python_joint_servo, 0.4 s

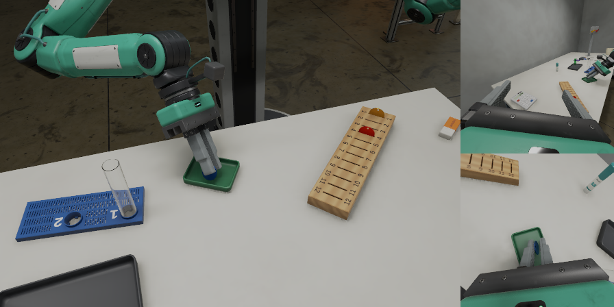R joints 14 53 -23 123 -143 69 -6, 566 -314 33, 63 13 -76, 61 -70 38, 12. L joints 17 37 3 115 90 -55 130, 608 260 242, 62 -78 -10, -77 -58 -27, 110. Torso joints 585. Camera 998 -418 485, -68 22 -69, 35 94 -4
right.servo_j([0.247, 0.924, -0.399, 2.148, -2.493, 1.210, -0.105])
right.gripper.move(0.012)
left.servo_j([0.303, 0.638, 0.055, 2.009, 1.563, -0.960, 2.275])
left.gripper.move(0.110)
torso.move(0.585)

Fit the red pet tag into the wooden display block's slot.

right.servo_j([0.244, 0.921, -0.402, 2.162, -2.502, 1.219, -0.095])
